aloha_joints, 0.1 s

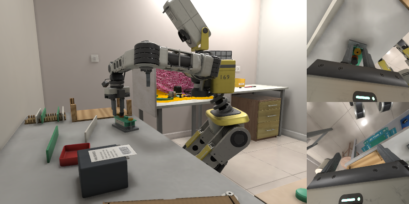R joints 99 52 -75 129 -71 103 -99, 309 -171 915, 0 0 -100, 0 100 0, 110. L joints 101 34 -104 99 -82 81 12, 451 131 806, 0 0 -100, -77 -63 0, 29. Torso joints 260. Base. Camera 284 1124 1022, 0 -99 -17, -100 1 -2
[1.759, 0.600, -1.815, 1.727, -1.439, 1.415, 0.212, 0.26, 1.731, 0.901, -1.306, 2.260, -1.238, 1.803, -1.730, 1.00, 0.260, 0.000, 0.000, 0.000]

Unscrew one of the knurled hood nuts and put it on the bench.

[1.744, 0.605, -1.793, 1.736, -1.452, 1.429, -0.266, 0.26, 1.731, 0.901, -1.306, 2.260, -1.238, 1.803, -1.730, 1.00, 0.260, 0.000, 0.000, 0.000]
